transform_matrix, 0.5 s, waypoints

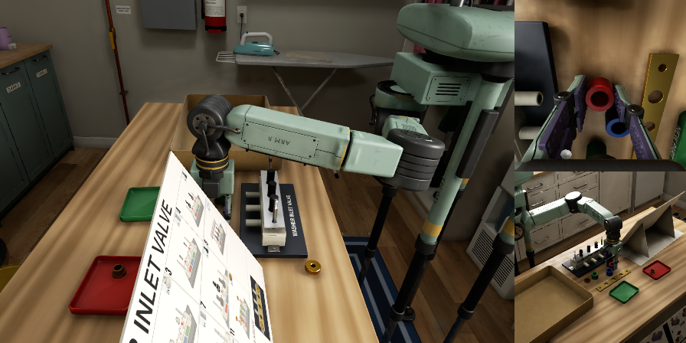R 700 283 907, 0 0 -100, 100 0 0, 34. Base. Camera 638 844 1383, -4 -85 -52, -100 2 4
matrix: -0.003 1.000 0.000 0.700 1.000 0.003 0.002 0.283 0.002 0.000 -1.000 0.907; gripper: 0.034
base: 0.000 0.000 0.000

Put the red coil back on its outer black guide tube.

matrix: -0.003 1.000 0.000 0.626 1.000 0.003 0.002 0.283 0.002 0.000 -1.000 1.012; gripper: 0.028
